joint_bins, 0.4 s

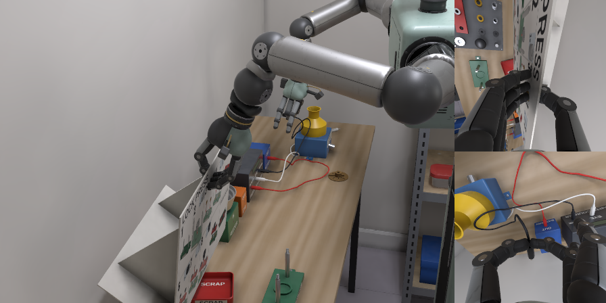R joints 87 79 -102 124 -75 -17 65, 409 -402 183, 14 -7 -99, 37 93 -2, 0, tips 0 -11 129, 23 78 145, 0 6 131, -23 78 145. L joints 139 73 -126 110 -74 4 -61, 550 419 400, 41 -5 -91, 90 -11 41, 0, tips 0 9 144, 23 -7 146, 0 -7 146, -23 -7 146. Torso joints 849. Base. Camera 336 1607 1056, 13 -89 -44, -99 -13 -4

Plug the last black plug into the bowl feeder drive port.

133 91 115 149 123 139 177 0 128 124 130 128 134 125 128 134 133 128 134 126 128 128 128 128 128 128 128 0 128 128 128 128 128 128 128 128 128 128 128 128 129 128 128 128
